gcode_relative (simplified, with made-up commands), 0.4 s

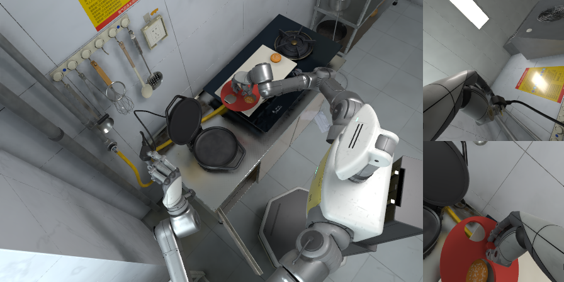R 546 -392 787, 0 0 -100, 94 -33 0, 14, tips 16 35 134, 25 66 135, 6 65 135, -11 45 64. L 618 187 1225, 90 -29 33, 42 32 -85, 3, tips 18 -43 131, 17 -76 134, 7 -49 68, -11 -46 60. Base. Camera 268 370 1953, 24 -36 -90, -93 -36 -11

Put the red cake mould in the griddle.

T1 G91 G1 X19.7 Y88.7 Z-2.0 A-0.2 B0.3 C4.7 S0.0
T1 M100 (thumb) 1.0 4.6 -1.9
T1 M100 (index) -0.2 -1.2 -0.6
T1 M100 (middle) 0.3 -1.1 -0.6
T1 M100 (ring) 0.1 -0.1 -0.9
T2 G91 G1 X0.1 Y0.3 Z-0.1 A0.0 B0.0 C0.0 S0.0
